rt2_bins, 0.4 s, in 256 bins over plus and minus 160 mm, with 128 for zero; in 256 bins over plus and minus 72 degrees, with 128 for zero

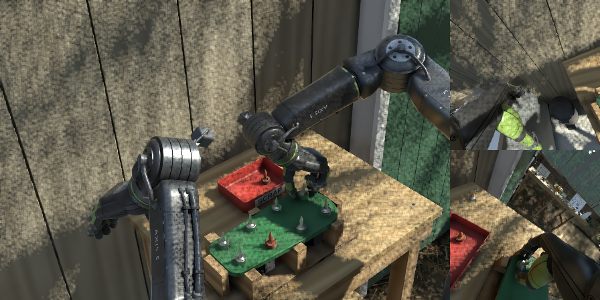R 450 -204 91, -1 0 -100, -48 -88 0, 31, tips 15 23 124, 24 69 126, 6 69 125, -10 40 66, -21 39 60. L 550 204 258, 0 0 -100, -100 0 0, 96, tips 15 12 123, 21 -106 124, 4 -106 125, -13 -107 122, -28 -104 102. Base. Camera 32 691 918, 46 -67 -59, -85 -53 -6

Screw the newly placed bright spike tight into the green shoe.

0 129 128 127 128 128 206 173 128 128 128 128 128 128 128 128 128 128 128 128 128 128 128 128 128 128 128 128 128 0 128 128 128 128 128 128 128 128 128 128 128 128 128 128 128 128 128 128
